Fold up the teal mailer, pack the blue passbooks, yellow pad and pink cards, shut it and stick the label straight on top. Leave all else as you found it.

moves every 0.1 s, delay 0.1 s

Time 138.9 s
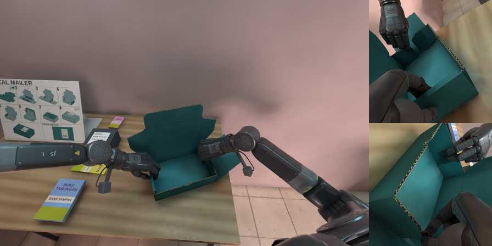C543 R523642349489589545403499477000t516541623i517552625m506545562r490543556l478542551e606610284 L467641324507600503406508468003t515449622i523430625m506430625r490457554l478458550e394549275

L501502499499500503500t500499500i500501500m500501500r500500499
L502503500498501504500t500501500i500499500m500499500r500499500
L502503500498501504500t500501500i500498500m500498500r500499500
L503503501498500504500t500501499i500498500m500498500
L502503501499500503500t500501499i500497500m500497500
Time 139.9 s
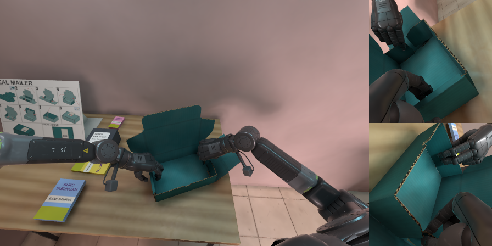C543 R523642349489589545403500477000t516541623i517552625m506545562r490543556l478542551e606610284 L468642325501600500405501468029t515470624i523426625m506426625r490460560l478459554e400545280

Li500504500m500504500r499499510l500501504
Lt500499500i500502500m500501500r500498504
Lt500497500i500504500m500504500r500499500
Li500504500m501504500l501500500
Lt500497500i500504500r500500499
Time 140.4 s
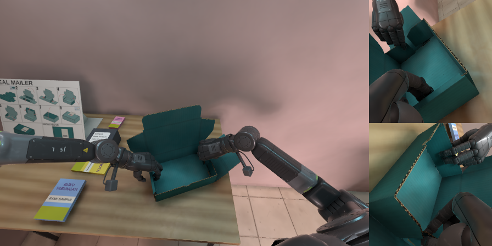C543 R523642349489588545403500477000t515541623i517552625m506545562r490543556l478542551e606610284 L468642325500600501405501468027t515473624i524431625m506430625r490460567l478461560e400545280

Lt500497500i500504500m500504500
L498503498t500497500i500499500m500504500
L498503498t500497500i500499500m500499500
Lt500497500
Lt500497500
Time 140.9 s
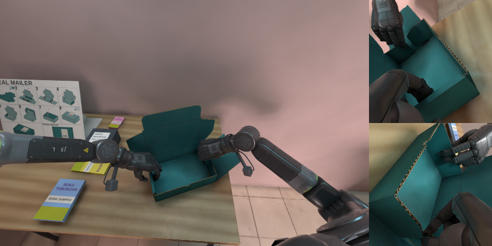C543 R523642349489589545403500477000t515541623i517552625m506545562r490543556l478542551e606610284 L468642325500600501405500468019t515468624i524433625m507434625r490460565l479461559e400545280

Lt500497500
Lt500497500
Lt500497500
hold
Lt500497500
hold
Lt500497500
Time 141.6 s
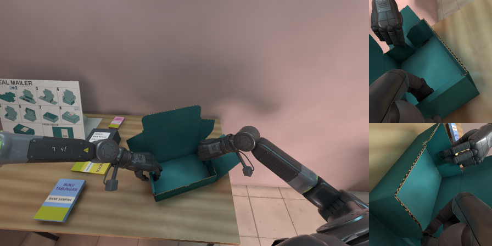C543 R523642349489589545403500477000t515541623i517552625m506545562r490543556l478542551e606610284 L468642325500600501405500468014t515463624i524433625m507433625r490460565l479461559e400545280

hold
Lt500497500
hold
Lt500497500
Lt500495498i499504499m500504499
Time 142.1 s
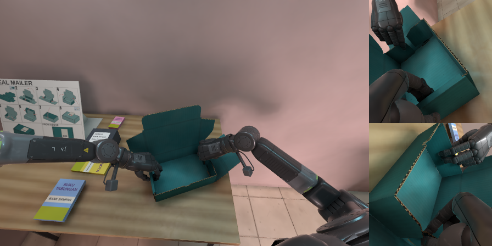C543 R523642349489589545403500477000t515541623i517552625m506545562r490543556l478542551e606610284 L468642325500600501405500468010t515458624i524433625m507433625r490460565l479461559e400545280

Lt501485493i499510497m499509497r500499498l500499498
Lt503475487i498516496m499514495r500500497l501500497
Lt504473486i498516495m499514494r500500497l501500497
Lr500500497l501499498
Li498514495l501500498
Lr500500497l500500498
L497501498500500499500r500499497l500500498
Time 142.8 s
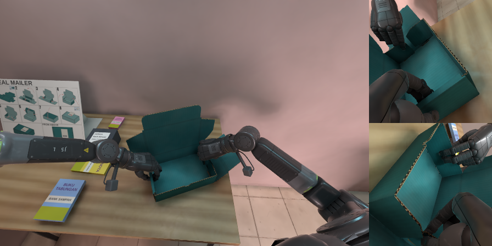C543 R523642349489589545403500477000t515541623i517552625m506545562r490543556l478542551e606610284 L468642325500600500405500468003t515455623i523436625m506436624r490459561l479460555e400545280

L496501498500500498500
L496500498501500497500r500499497l500499498
L496499498501500496500
L496498499501500496500
L497497499501500497500r500499499l500499499
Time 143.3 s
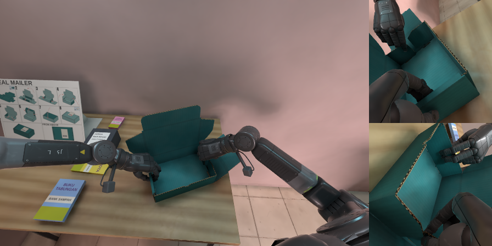C543 R522642349489589545403499477000t515541623i517552625m506545562r490543556l478542551e606610284 L468642324504600501405505469003t515454623i523436625m506436624r490458557l478460552e397547278

L497497500501500498500
hold
hold
hold
L500503499499499503500t503478488i498513495m500512495r500499499
L501506500498499506500t502482492i499511497m500509497
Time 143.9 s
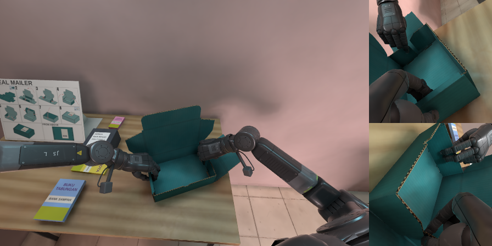C543 R523642349489589545403499477000t515541623i517552625m506545562r490543556l478542551e606610284 L467642324506600502405507469003t515454623i523436625m506436624r490457557l478459551e395549276

L501508500498500506500t501486493i499509497m500508497
L500510500t501488495i499507498m499506498
L499513499t501489495i499506498m499505498
L498516499t501489496i499505499
L497516498t501490496m500503499
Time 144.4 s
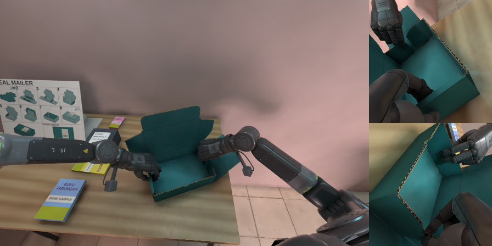C543 R523642349489588545403500477000t515541623i517552625m506545562r490543556l478542551e606610284 L468643325501600501405501468004t516456623i523437624m506437624r490456555l478459551e399546280

L497516498i499504499
Lt500490496
Lm500502500
Lt500490497i500503500
hold
